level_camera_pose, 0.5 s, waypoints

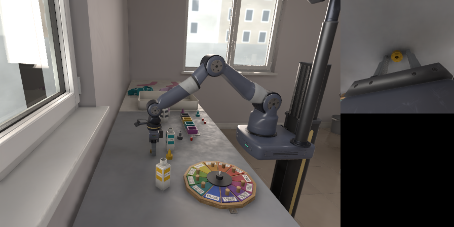R -68 518 945, -1 100 -1, -10 1 99, 50. Base. Camera 531, 1 32 95, 100 -3 0
R483629486499600499490501599050 B500500500

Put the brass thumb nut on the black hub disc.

R483629486499600499490500600000
